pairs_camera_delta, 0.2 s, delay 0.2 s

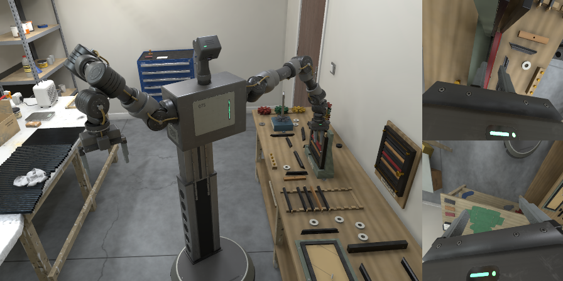R -327 76 1013, 5 87 49, 86 -29 42, 110. L 666 -2 1996, 6 95 30, -100 6 -1, 26. Base. Camera 2001, -5 -87 -49

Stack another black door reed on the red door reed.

R: position x=+0 y=+0 z=+0 | L: position x=-27 y=-22 z=-32 rotation rx=+1.1 ry=-14.3 rz=-4.8 | base forward=+0 left=+0 turn_left=+0.0
